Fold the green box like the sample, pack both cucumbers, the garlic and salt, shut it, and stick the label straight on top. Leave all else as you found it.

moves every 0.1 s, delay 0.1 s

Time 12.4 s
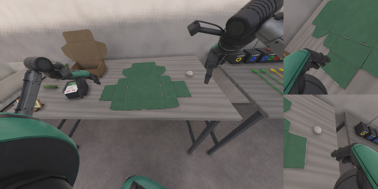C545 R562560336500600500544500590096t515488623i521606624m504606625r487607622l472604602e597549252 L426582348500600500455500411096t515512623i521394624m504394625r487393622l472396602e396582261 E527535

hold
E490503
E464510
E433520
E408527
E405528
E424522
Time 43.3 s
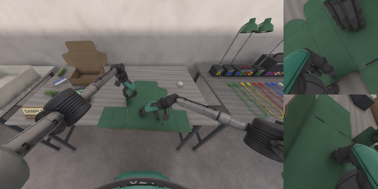C546 R513645338499600502403498525096t515488623i521606624m504606625r487607622l472604602e595574277 L475631371467594500406467497016t518457622i522442623m504411627r488411623l475413608e444563296 E500543

Lt504474488m500485498r500489499l499494499
Lt504471483r500493500l499495498
Lr500494500l499495498
Lt503475485i497518493l499496499
Li497519492
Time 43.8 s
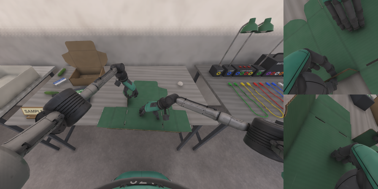C546 R513645338499600502403498525096t515488623i521606624m504607625r487607622l472604602e595574277 L475630371467594500406467497020t518451621i524439623m504394625r488394622l473402605e444563296 E500543

Lt503476486l499497499
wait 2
Rm498504501
hold
L498502500
L498501498
L499499495
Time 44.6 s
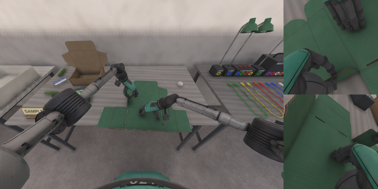C546 R513645338499600502403498525096t515488623i521606624m504607625r487607622l472604602e595574277 L475630371467594500406467497020t519451621i524439623m504394625r488393622l472398604e443564296 E500543

L499497491
Rm497504501 L498496488e479510493
L498496484e477510492
L498497482
Rm497503501 L499498480
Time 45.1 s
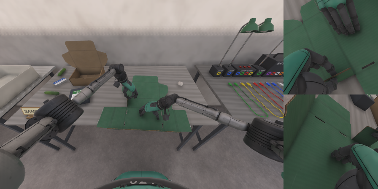C546 R513645338499600502403498524096t515488623i521606624m505609625r487607622l472604602e595574277 L474628365467594500406467497020t519451621i524438623m504394625r488393622l472398604e434569292 E500543

Rt500499500m496501501 L499500479
Rm496500501 L500502477
L499505477
Rm496499502 L499508477
L498511479
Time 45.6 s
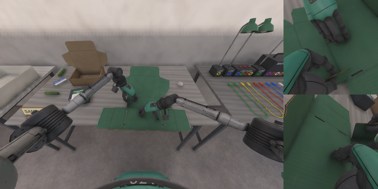C546 R513645338499600502403498524096t515488623i521606624m504609624r487607622l472604602e595574277 L474628354467594501406467496020t519451621i524438624m504394625r488393622l472398604e425575286 E500543

Rm496498502 L499514479498501500500
L499516481
Rt501500500m497497502 L498518483
L497520488498500500500
L496522492498500499500
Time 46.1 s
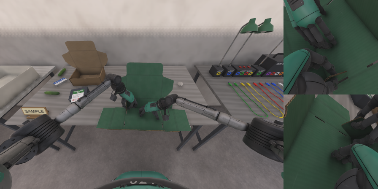C546 R513645338499600502403498524096t515487623i521606624m504609625r487607622l472604602e595574278 L474633346467595500405467497020t521451621i524438623m504394625r488393622l472398604e420580280 E500543

Rt501501500m497496503 L496522497499500498500
L497522501499500498500
Rt501501500m498495503 L497520504
Rm499494502 L497520504499500500500l500496498
Rt500499500m500493502 L497521504499500503500l499494496
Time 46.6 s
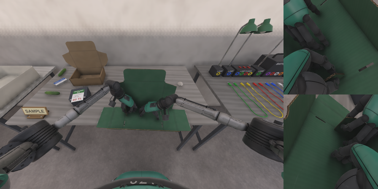C546 R513645339499600502403499525096t516489623i521606624m502609625r487607622l472604602e595575279 L473639345471596501404471497021t522453621i524440622m504394625r488393622l472398604e419582279 E500543

Rt499499500m501493502 L497519504498500507500l499493495
Rm501492502 L497516504498500508500l498493496
Rm501492502 L497515504
Rm501492502 Ll498498498
Rm502491502
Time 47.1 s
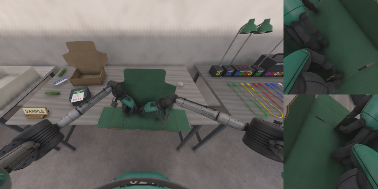C546 R512645339499600502403499525096t515487623i521606624m502609625r487607622l472604602e595575279 L474640345467594501406467497021t522454622i524441622m504394625r488393622l472391599e421582280 E500543

hold
R504509500497501495500t500509502i500497501m502491502r500497500l500498501
R509493500497504496500t500514502i500492501m501488501r500491500l500494503
R515479500496508497500t500509501i500489501m501485501r500488500l500492504e518485498
R520477502497513500500t500505500i500489500m500489500r500489500
